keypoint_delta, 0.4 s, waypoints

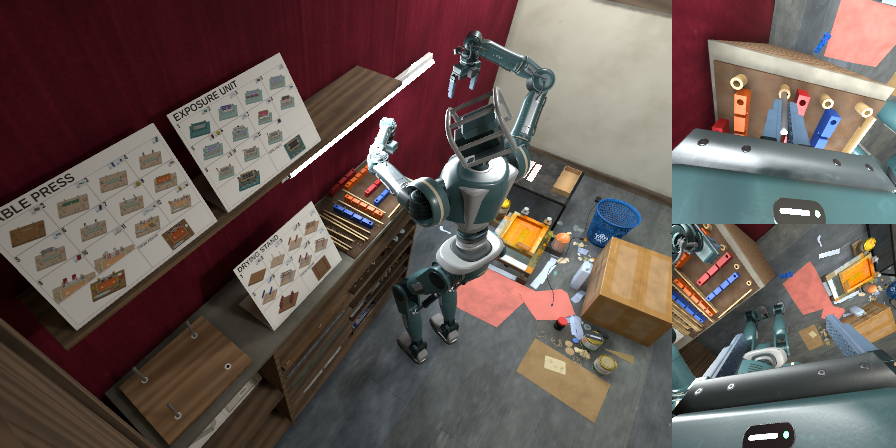R 515 932 1592, 0 100 0, 84 0 54, 110. L 226 1340 1641, 1 100 1, 80 0 -61, 9. Base. Camera 1430, -1 74 67, 100 1 0

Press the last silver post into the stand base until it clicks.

R500500500 L499483500493500506507500495 B500500500
